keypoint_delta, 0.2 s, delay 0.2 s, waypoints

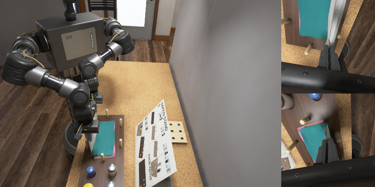R -212 767 526, 0 100 0, -100 0 -7, 2. L -226 766 726, 0 100 0, -100 0 -6, 2. Base. Camera 934, 4 65 76, 100 -6 0

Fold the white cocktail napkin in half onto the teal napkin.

R500501500496500499505500500 L501502500504500501495500500 B500500499
